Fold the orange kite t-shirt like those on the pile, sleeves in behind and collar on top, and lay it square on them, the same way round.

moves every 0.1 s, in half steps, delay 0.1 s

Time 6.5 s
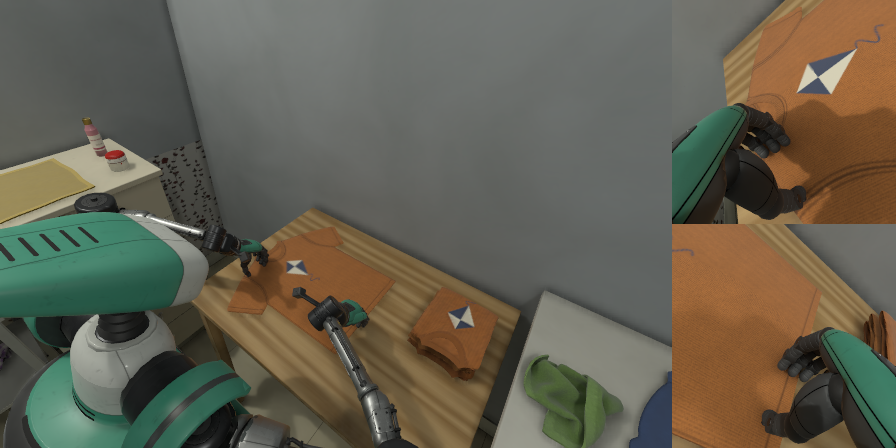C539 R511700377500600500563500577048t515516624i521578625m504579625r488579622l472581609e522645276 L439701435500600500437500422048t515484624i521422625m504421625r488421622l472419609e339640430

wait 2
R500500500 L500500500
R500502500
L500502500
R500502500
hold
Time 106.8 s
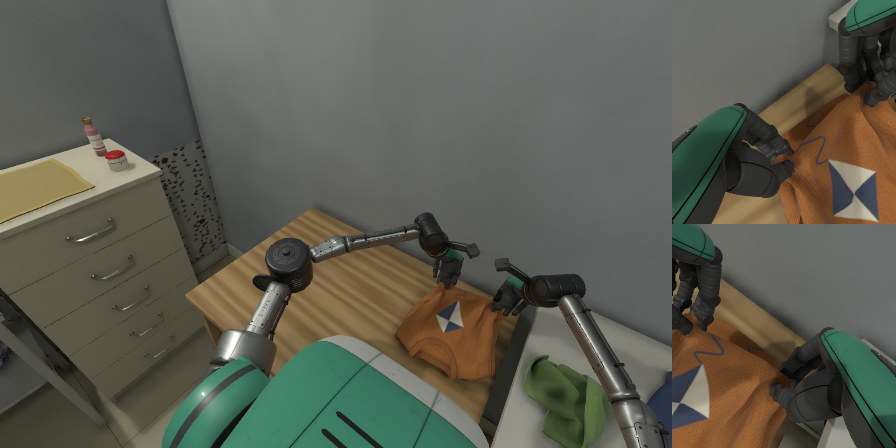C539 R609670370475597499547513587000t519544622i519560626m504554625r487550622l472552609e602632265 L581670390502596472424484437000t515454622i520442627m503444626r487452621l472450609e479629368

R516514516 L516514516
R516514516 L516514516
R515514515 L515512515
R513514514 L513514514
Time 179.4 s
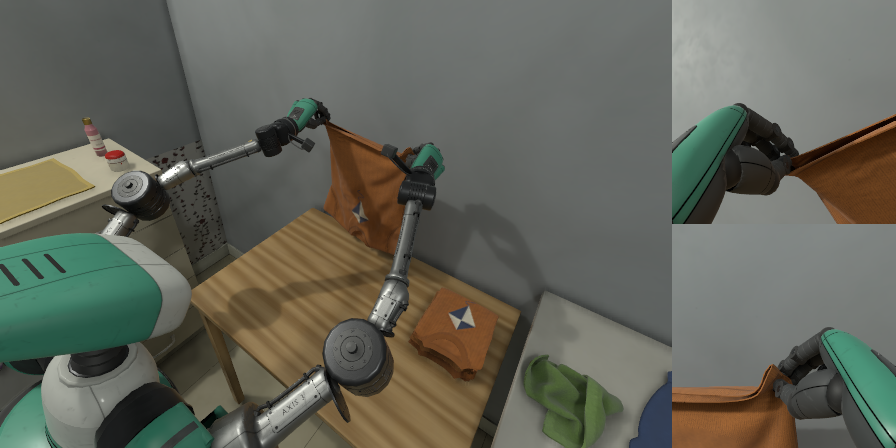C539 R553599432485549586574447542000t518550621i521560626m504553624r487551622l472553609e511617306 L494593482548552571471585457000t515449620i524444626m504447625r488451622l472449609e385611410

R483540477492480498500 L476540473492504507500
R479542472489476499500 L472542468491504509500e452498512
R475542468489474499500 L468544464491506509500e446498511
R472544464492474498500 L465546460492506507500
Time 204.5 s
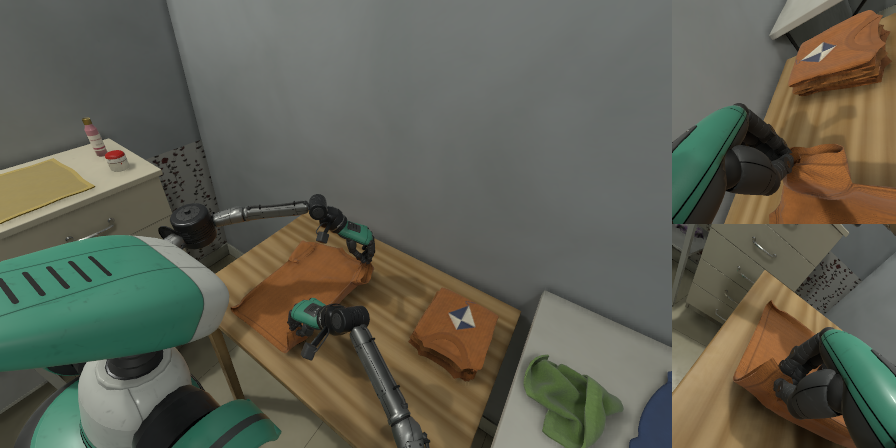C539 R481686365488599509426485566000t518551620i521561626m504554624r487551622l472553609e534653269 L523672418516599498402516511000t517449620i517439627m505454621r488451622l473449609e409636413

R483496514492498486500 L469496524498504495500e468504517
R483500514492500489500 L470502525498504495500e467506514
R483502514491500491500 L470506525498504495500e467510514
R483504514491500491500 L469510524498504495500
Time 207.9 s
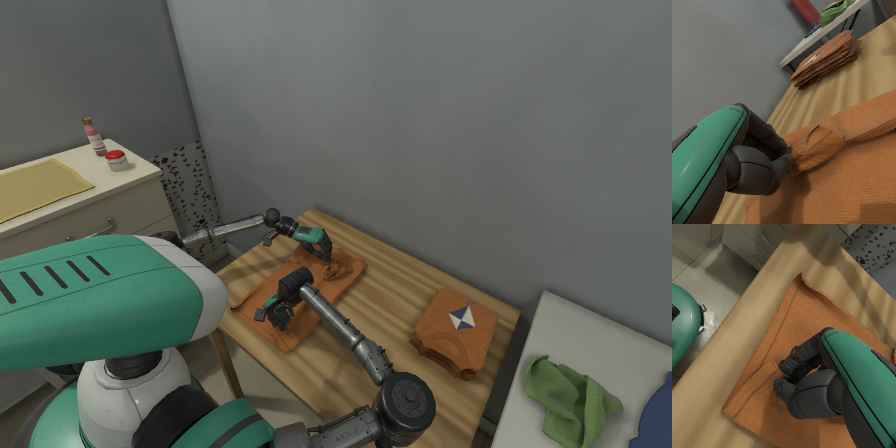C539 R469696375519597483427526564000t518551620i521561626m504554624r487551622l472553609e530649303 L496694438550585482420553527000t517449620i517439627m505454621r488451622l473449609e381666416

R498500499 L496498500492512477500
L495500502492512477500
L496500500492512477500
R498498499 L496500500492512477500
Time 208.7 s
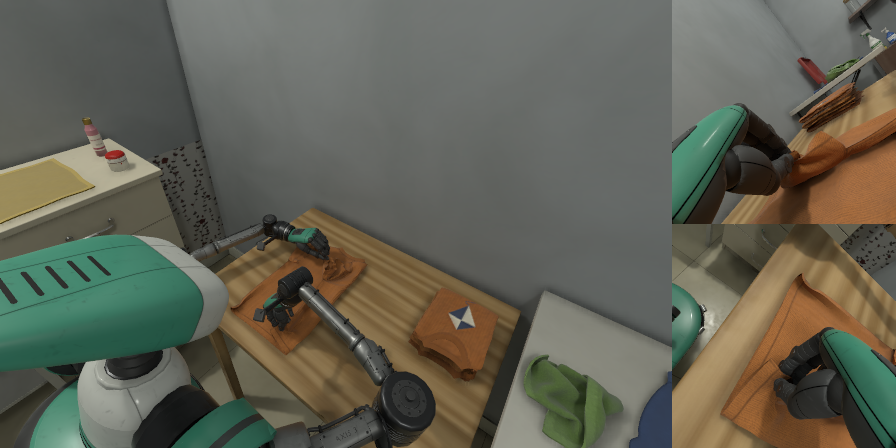C539 R469696375519597483427526564000t518551620i521561626m504554624r487551622l472553609e530649304 L495693438567566466441575530000t517449620i516439627m505454621r488451622l473449609e387675412

R496498503501500503500t497486504i500497499m500505501r500508500l500505500 L496498503t499515504i504504498m500490503r500489500l499490500
R496498503502500501500t497485504m500504501r500506500l500505500 L494498506499502497500t497515505i503505499m499490504r500493500l500494500
R496496503502500501500t497481503i500501498m500508501r500507500l500506500 L494498506t496520504i502500499m499490503r500492500l500493500
R496496503503500502500t499491502i500501500m500502501r500502500l500503500 L494498506499502497500t498509501i501498500m500495501r500498500l501497500
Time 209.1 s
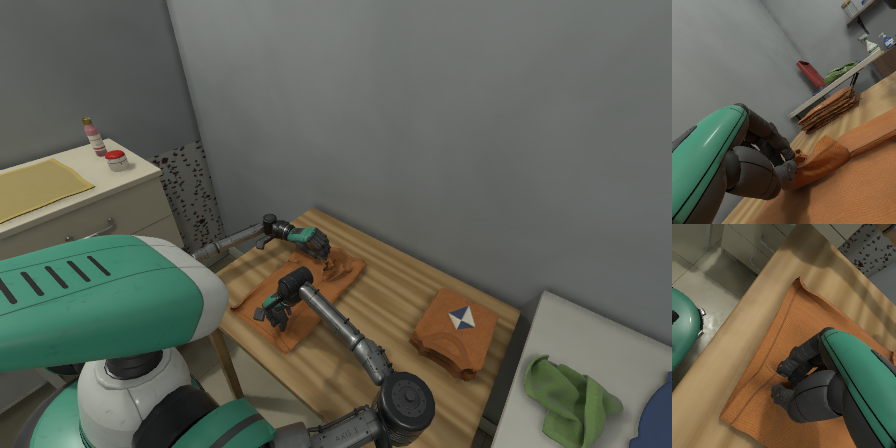C539 R468696375518597484427524564004t515538624i521558626m504558625r487558622l473559609e530650304 L494693439567565464443576531004t516462624i520443625m504444625r488442622l472441609e388674412

R496494503504500505500t500493500i500506500m500506500r500506500l500507500 L492496507500502500500t500507500i501494500m500493500r500494500l501493500
R496494503504500505500t500499500i500503500m500502500r500503500l500504500 L489494508t501499500i500498500m500499500r500499500l500498500
R496492503504500505500t500496500i500506500m500506500r500506500l500507500 L485492510501500503500t501504500i500494500m500494500r500494500l500494500
R496490503506500506500t500499500i500502500m500501500r500502500l500502500 L483492514503500504500t500501500i500498500m500498500r500498500l500498500
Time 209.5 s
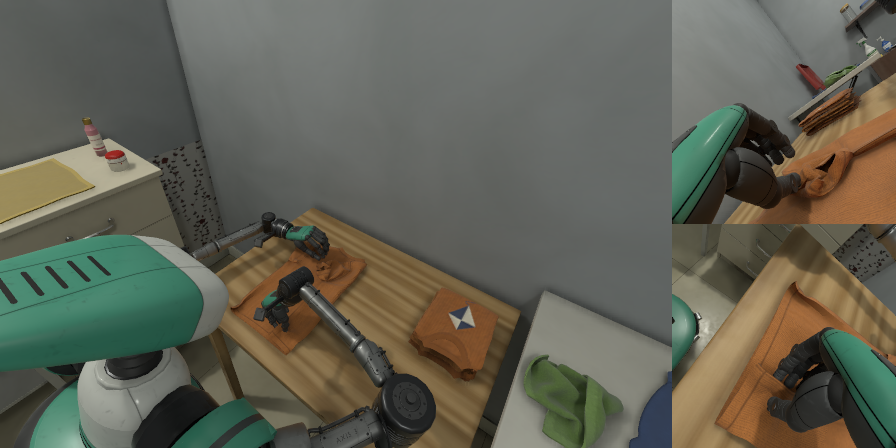C539 R467695376515598487426520565017t515530625i521562625m504563625r487563622l473565609e530650303 L493692440567565463443576532017t515470625i521438625m504438625r488437622l473435609e388673412

R496488503506500506500t500495500i500505500m500505500r500505500l500505500 L482490515t500506500i500494500m500494500r500494500l500494500
R496488503505500507500t500499500i500501500m500501500r500501500l500501500 L481490514503500504500t500501500i500498500m500499500r500499500l500499500
R496486503505500507500t500496500i500505500m500505500r500505500l500504500 L482488515504498509500t500505500i500495500m500495500r500495500l500495500
R495484504504502505500t501499500i500502500m500501500r500501500l500501500 L483486514507496516500t500501500i500499500m500499500r500499500l500499500
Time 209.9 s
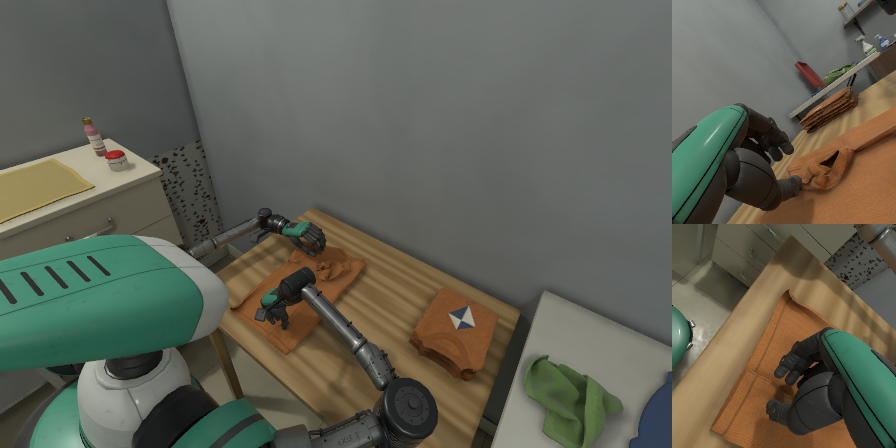C539 R466693377510599491426514565025t514527625i521567625m504567625r487567622l473570609e531651301 L488690444565568464441574533025t515473625i521433625m504433625r488433622l472431609e386671414

R493480505504502505500t501496500i500504500m500504500r500504500l500504500 L483482514510496519500t500504500i500496500m500496500r500496500l500496500
R493478505506502506500t500498500i500501500m500501500r500501500l500502500 L483480514510496519500t500501500i500499500m500499500r500499500l500499500
R494476506506502506500t500496500i500503500m500503500r500503500l500503500 L485478515510496519500t500503500i500497500m500497500r500497500l500497500
R494476506504504505500t500498500i500501500m500501500r500501500 L485478515510494519500i500499500m500499500r500499500l500499500
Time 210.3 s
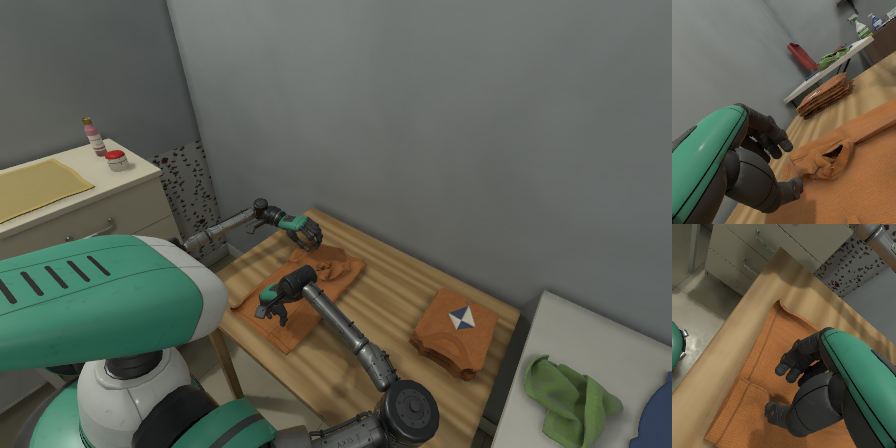C539 R464688378506600495426508567032t515523625i521570625m504570625r487571622l473573609e531650301 L484687447556578471430563535031t515476625i521430625m504430625r488429622l472427609e382666416

R493472508504504505500t500498500i500502500m500502500r500502500l500502500 L485474515510494519500t500503500i500497500m500497500r500497500l500497500
R493470508506502506500 L484472516510496519500i500498500m500498500l500498500
R493468508506502506500 L484470516510496519500
R494468506504502505500e502486501 L483470518511496517500
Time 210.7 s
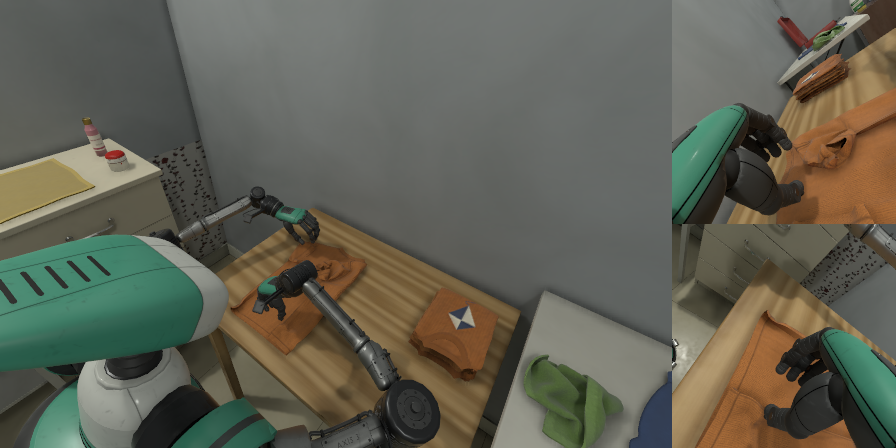C539 R463683380502600498427503569036t515521625i521572625m504572625r487573622l473575609e531649301 L481682451545587479421549536037t515479625i521427625m504427625r487427622l472425609e380659418

R495476504503502504500 L487480511507498513500
hold
hold
hold
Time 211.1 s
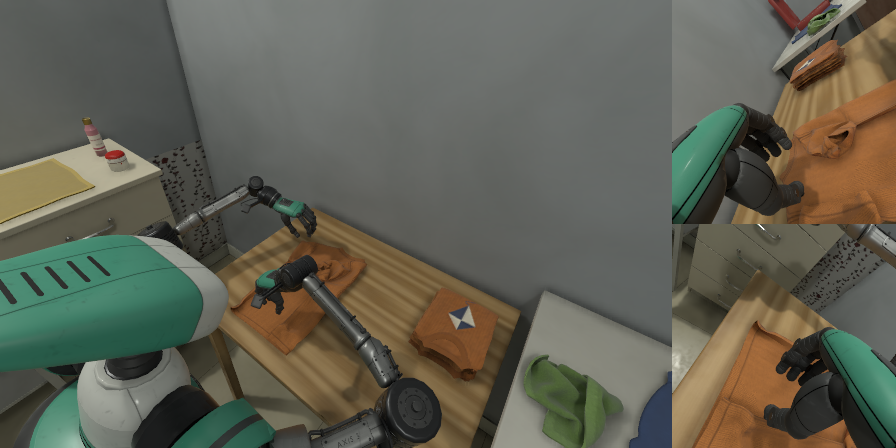C539 R462679381500600500428500569036t515521625i521573625m504572625r487573622l473575609e531648301 L478679453538591483417542537037t515479625i521427625m504427625r487426622l472424609e380656419

R498500499502500501500 L522500478504504505500t500498500i500502500m500502500r500503500l500502500
L539500458508508511500t501494499i500503500m500501500r500505500l500505500e524486502
R497500498501500503500 L549502449508510514500t501482496i499508498m500504499e532482500
R497500498501500503500 L544504454508508514500t500496500i500504500m500504500r500504500
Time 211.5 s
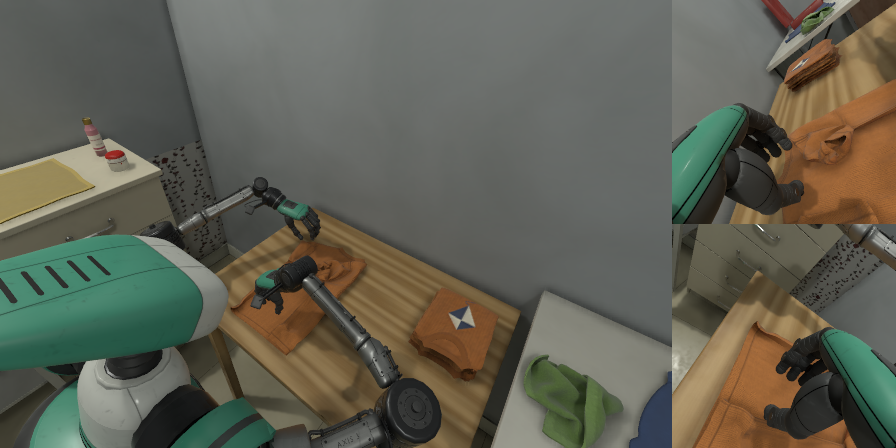C539 R462679381500600501428499570036t515521625i521573625m504572625r487573622l473575609e531648301 L483679448533593484417536541032t515475624i521429625m504428625r488430622l472428609e384654419

R497500498503500502500 L542506457508508514500i500503500m500504500l500503500
R497502498503500502500 L538508460508510514500t499504502i500502501m500504501r500503500l500504500
L536510460508510514500t500497500i500501500m500501500l500503500
R497500501501500503500 L532512463508508514500t501487497i500506499m500503499r500503500l500502500
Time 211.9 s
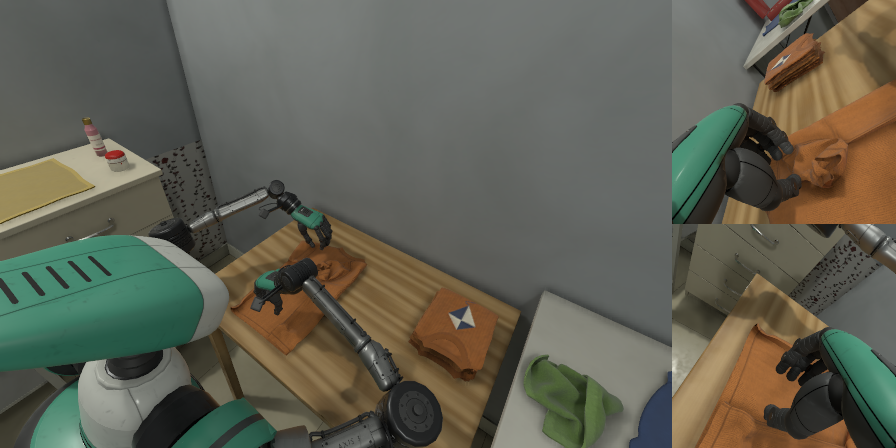C539 R461679381498600502428497569036t515521625i521573625m504572625r487573622l473575609e531649300 L492681439522597488416525549023t515472624i521434625m504433625r488433622l472432609e393652418

L529512468508508514500t500499500i500501500m500501500
R497500498503500502500 L524512472507510513500t501495498i500504499m500503499r500502500l500502500
R497500498 L522516473507510508500t500505502i500500501m500501501
L519522474504512505500t500501500m501500500r500501500
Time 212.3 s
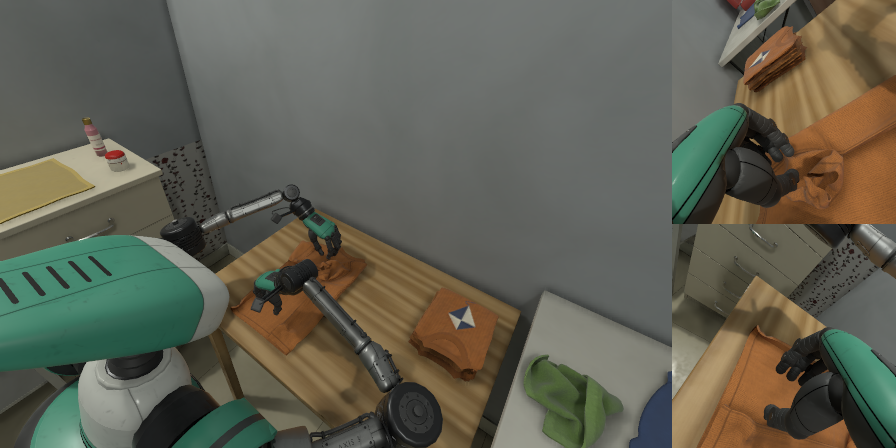C539 R461679381496600504428495569036t515521625i521573625m504572625r487573622l473575609e532650299 L498684433512599492418514556013t516465623i521438625m504436625r488436622l472434609e401650416

R496500500 L517528477503512504500t500494498i500503499m500501499r500501500
R495502502 L516532479503512504500t500501500i500501500m500501500r500501500l500501500
L516534479503512504500t500497500i500503499m500502500
R497500501 L514532483503510502500t499505502i500499501m500500501e524500490
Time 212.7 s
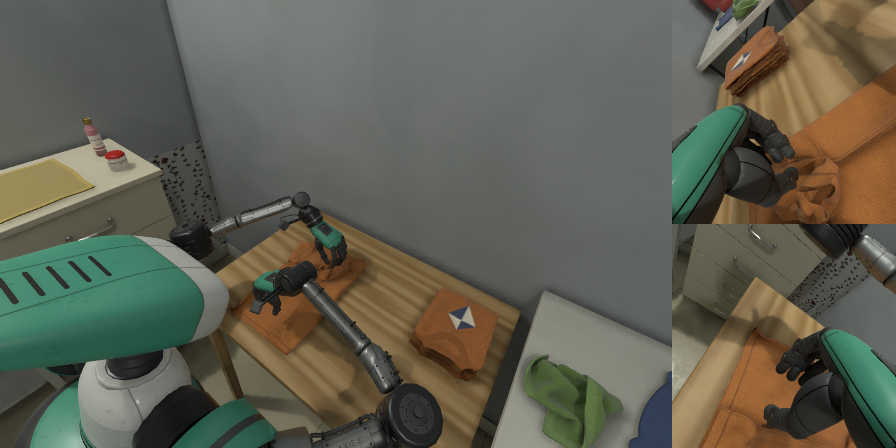C539 R460680381496600504428495569036t515521625i521573625m504572625r487573622l473575609e531650300 L501690428508599493423510563012t515465623i521439625m504436625r488437622l472435609e407652413

R496500500 L510526487503510502500t500500501i500501500e521498491
L504518493503510502500t500503501i500498501m500501501
R496502500 L499516502503508504500i500499500m500502500
R495502502 L495510509
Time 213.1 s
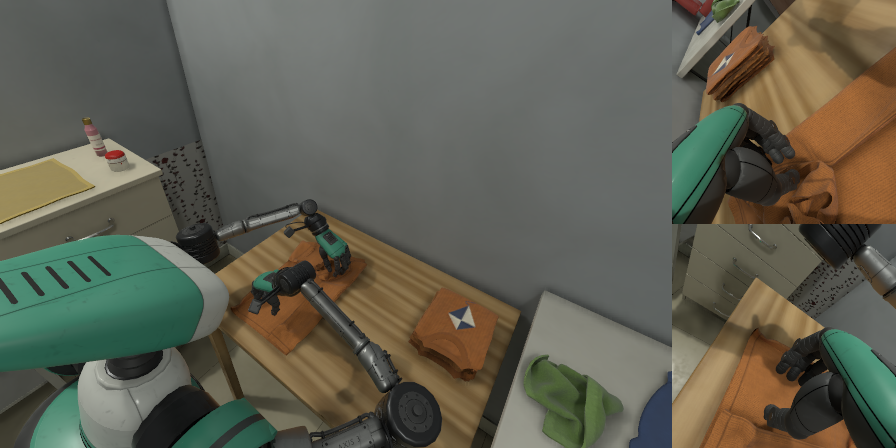C539 R459680381496600504428495569036t515521625i521573625m504572625r487573622l473575609e531650300 L503696426505600495428507569014t515467624i521439625m504437626r488437622l472435609e411652411

R492500502 L490506517500500500500
R491500504 L486506522
R491500504 L484504525
R493502505 L483502527
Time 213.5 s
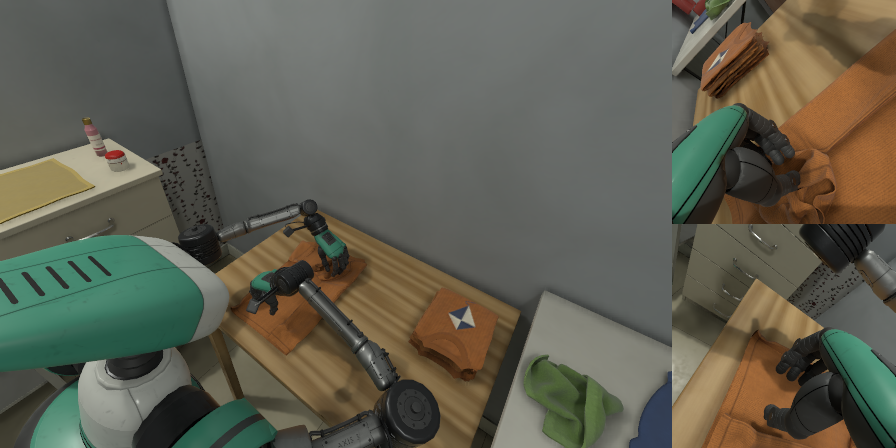C539 R458680382496600504428495569036t515521625i521573625m504572625r487573622l473575609e531650301 L501697429505600495428507569014t515468624i521438625m504438625r488437622l472435609e411652411

R493500505 L484500525
R491500504 L485500524
R491500504 L485500524
R491500504 L485500524
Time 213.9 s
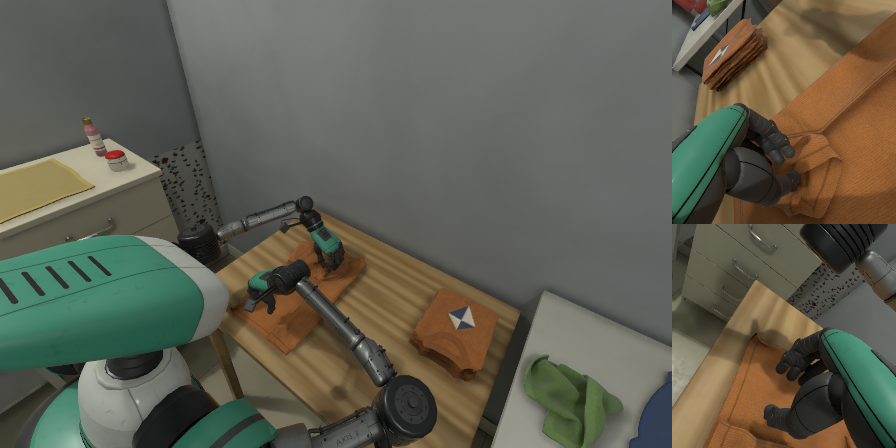C539 R456680383496600504428495569036t515521625i521573625m504572625r487573622l473575609e530650304 L497698435505600495428507569014t515468624i521438625m504438625r488437622l472435609e411652412

R490500506 L484500525
R490500506 L484500525
R490502506 L485500526
R490502506 L484500525
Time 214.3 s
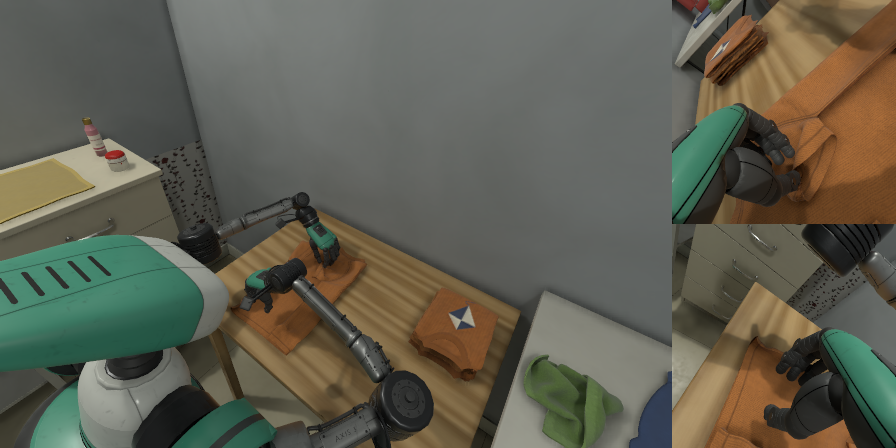C539 R454681384496600504428495569036t515521625i521573625m504572625r487573622l473575609e529650305 L494698440505600495428507569014t515468624i521438625m504438625r488437622l472435609e411651411

R488500505 L485500524
R488500505 L485498524
R488500505 L487498523
R487502507 L487498523501498498500t500501500m500499500
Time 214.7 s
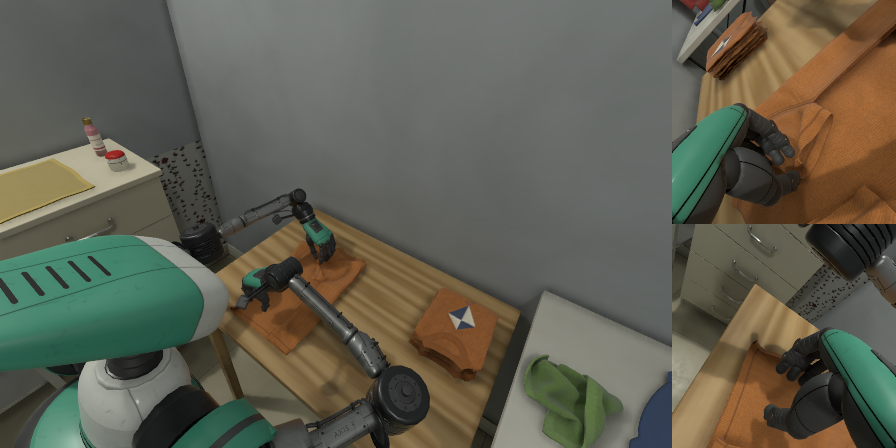C539 R451681385496600504428495569036t515521625i521573625m504572625r487573622l473575609e528650308 L490698446505600495428507569014t515468624i521438625m504438625r488437622l472435609e415649409

R487502507 L488494521500490500500
R487502507 L487488520500482500500t500502500i500498500m500498500r500499500l500499500
R485502506 L488480518500478500500
R484504507 L489474517500476500500t500502500i500497500m500498500r500497500l500497500
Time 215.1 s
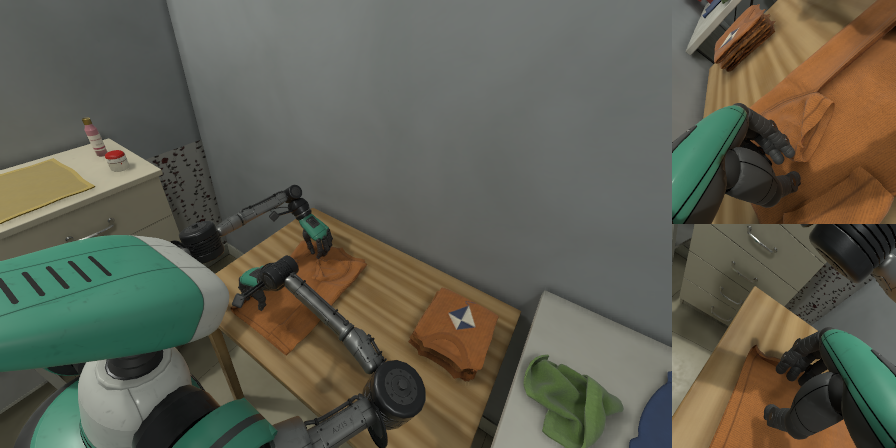C539 R449682387496600504428495569036t515521625i521573625m504572625r487573622l473575609e526650311 L488696450505600495422507563017t515469624i521437625m504437625r488437622l472435609e409650413

R484504507 L490468515500476500500r500498500
R485502506 L490468515500478500500i500499500e458488518
L494478510500486500500
R497500501
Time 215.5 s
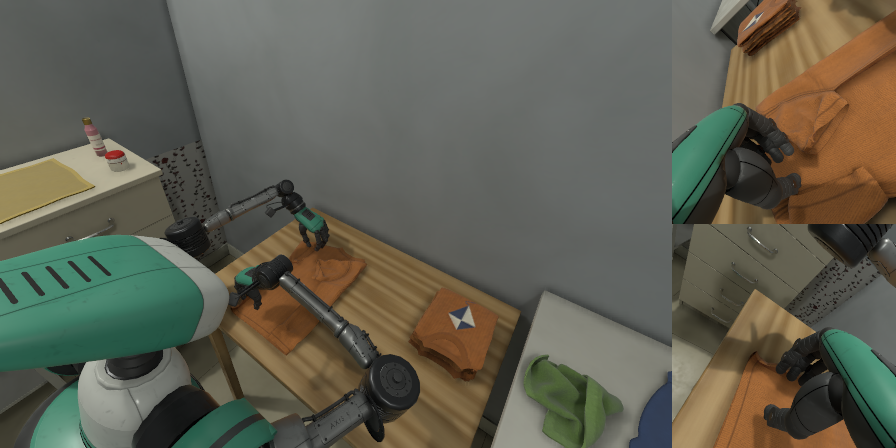C539 R446682388496600504428495569036t515521625i521573625m504572625r487573622l473575609e525650313 L486690454506600497413507549020t515471624i521435625m504435625r488435622l472432609e401648416

hold
hold
R489502508t500501500i500499500m500499500r500499500l500499500 L496496503500486500500t500502500i500499500m500498500r500499500l501499500
R479504513498498499500e487492523 L493494508500472500500t500503500i500498500m500497500r500497500l501498500
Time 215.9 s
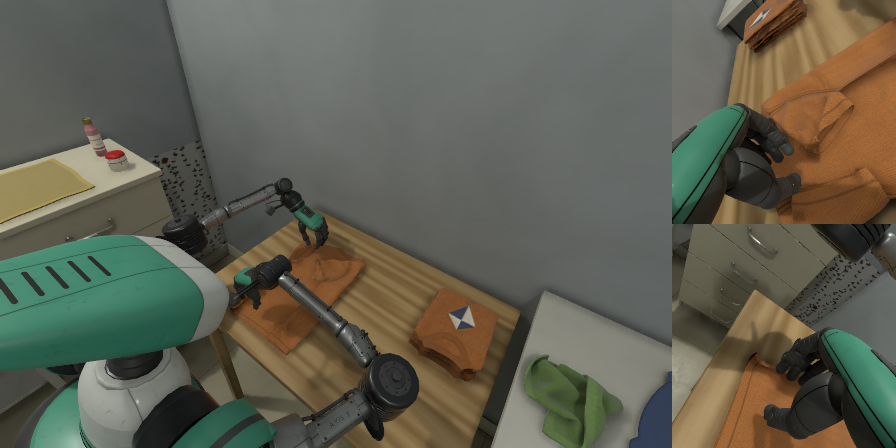C539 R446683388496600504428494569036t515521625i521573625m504572625r487573622l473575609e525651314 L486690454506600497412507548020t515471624i521435625m504435625r488435622l472432609e399648417

R475504516 L493494512500468500500i500498500
R477504517 L494496510500468500500t500502500i500498500m500498500l500498500
R481506514500498500500 L496496507499468502500t500502500i500498500r500499500
R481506514 L496498507499468502500t500502500i500498500m500498500r500498500l500498500
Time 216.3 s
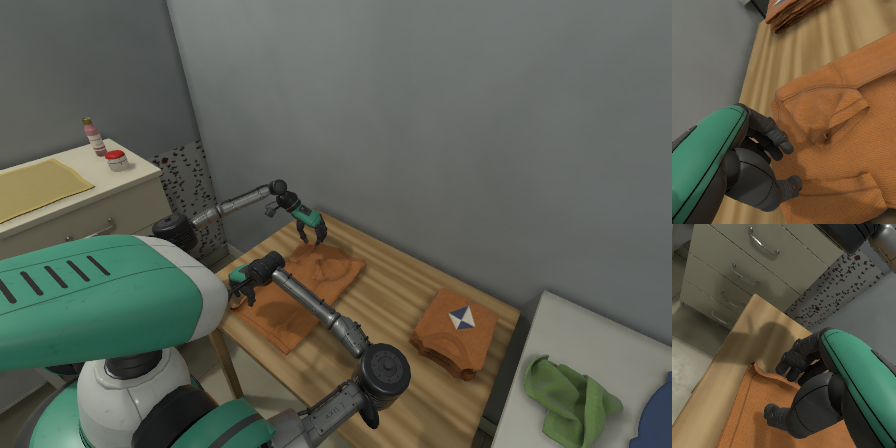C539 R440684392497600503427496569034t515522625i521572625m504572625r487572622l473574609e521650319 L484689456506600498403506525026t515474624i521433625m504432625r488432622l473430609e390649419

R482508513 L495496509500468500500
R483508511500498500500i500499500 L495498509500466500500t500502500i500498500r500498500l500498500
R485508510498498499500 L496498507500466500500i500499500m500499500
R485506510 L497498505500468500500i500499500m500499500
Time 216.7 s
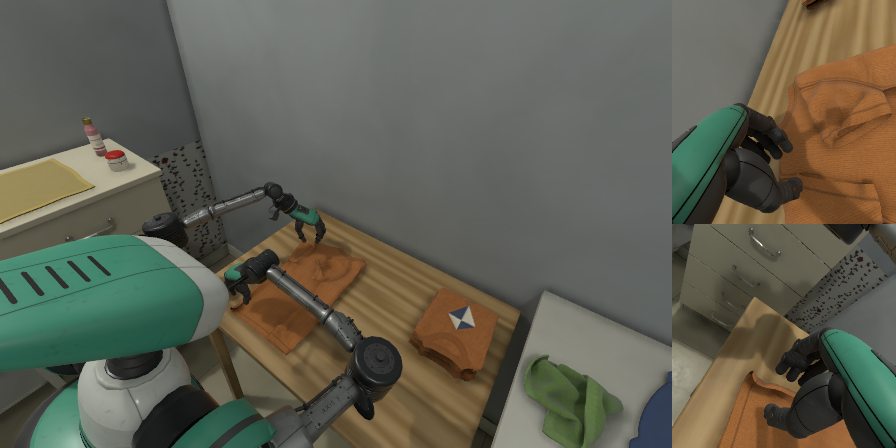C539 R437685394497600503426496568034t515522625i521571625m504572625r487572622l473574609e519650322 L484689458506600499400506504030t515475624i521431625m504431625r487430622l473429609e385649420

R488506509501498498500 L497500505499470502500l500499500e482486504
R489508508t500501500r500499500l500499500 L497502505499470502500t500501500i500499500m500499500r500499500l500499500
R492508507m500499500 L500502504499470502500
R489508508 L500502504500472500500t500501500i500499500m500499500r500499500l500499500
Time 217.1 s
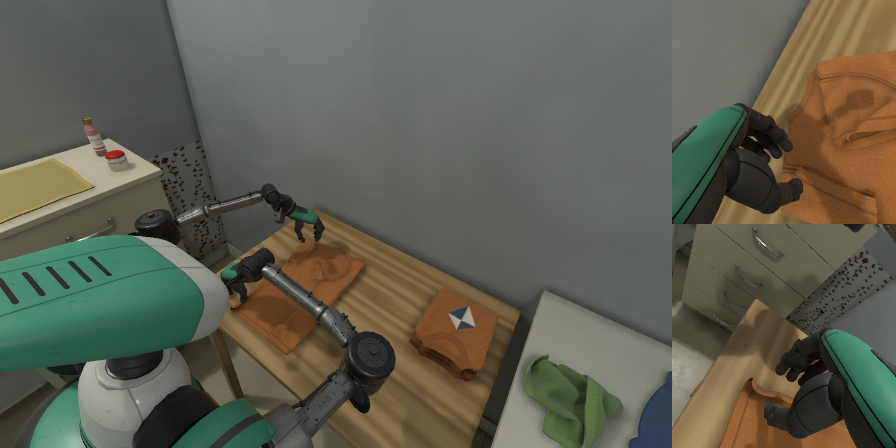C539 R434687397498600502425497567033t515523625i521571625m504572625r487572622l473574609e516651325 L483689459505600501402505478032t514476624i521430625m504429625r487429622l473427609e381646420

R490508506 L497502505500472500500
R490510506 L495504504499472502500t501501500i500499500m500499500r500499500l500499500
R492510507 L498508503499470502500
R493510505500498500500 L499510502499470502500
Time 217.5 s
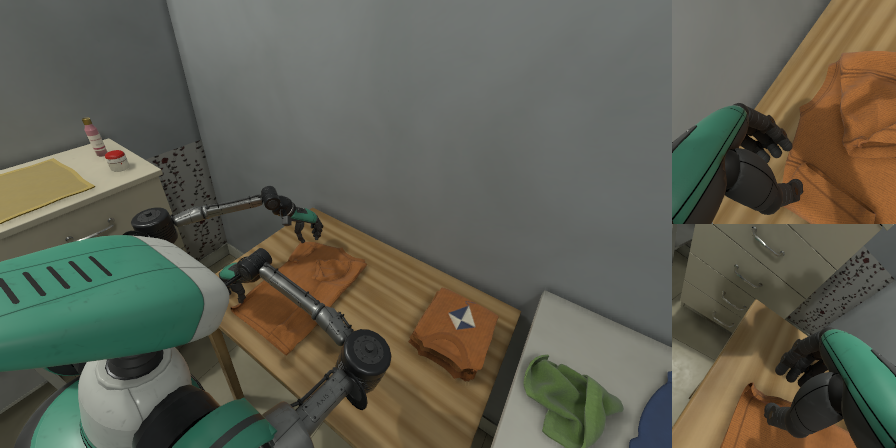C539 R432689398498600502425497567033t515523625i521571625m504571625r487571622l473573609e515652327 L483690461504600501408504461033t515477624i521429625m504429625r487428622l473426609e379645420

R494510503 L498508503500472500500
R494510503t500501500r500499500l499499500 L498508503500472500500t500501500
R495510504i500499500m500499500 L498508503499470502500
R496510503l500499500 L502510501499474502500e510492499
